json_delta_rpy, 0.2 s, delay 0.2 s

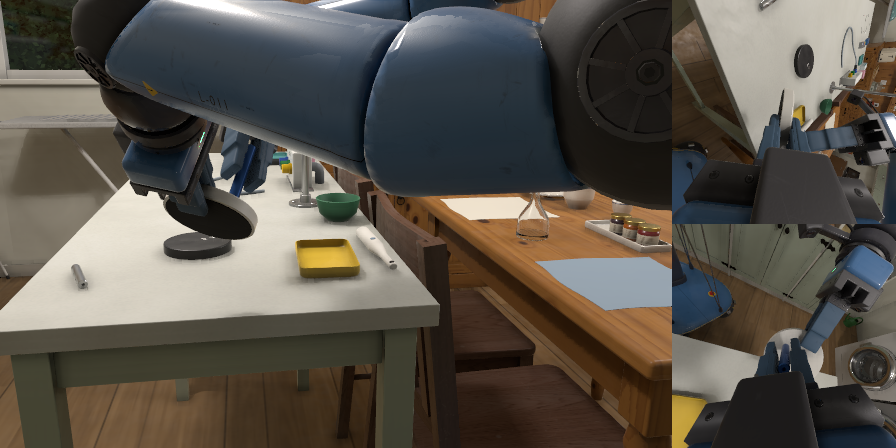R 630 -110 158, -28 74 -61, 51 66 56, 19. L 650 -51 143, 34 -68 -65, 6 -67 74, 15. Camera 287 417 266, 39 -88 -26, -91 -41 0

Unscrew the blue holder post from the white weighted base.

{"right": {"position": {"x": 1.2, "y": 0.9, "z": -0.3}, "rotation": {"roll": -3.8, "pitch": 15.2, "yaw": -17.8}, "grip": 0.24}, "left": {"grip": 0.00}}
